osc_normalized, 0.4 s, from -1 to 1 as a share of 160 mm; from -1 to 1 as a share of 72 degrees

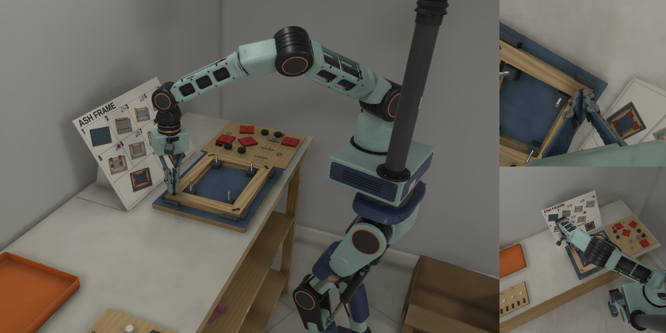R 459 438 58, 0 0 -100, 49 87 0, 4. Base. Camera -371 1191 772, 51 -70 -50, -80 -61 4

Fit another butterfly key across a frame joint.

[0.000, 0.001, -0.053, 0.000, 0.000, 0.000, 0.90, 0.000, 0.000, 0.000]
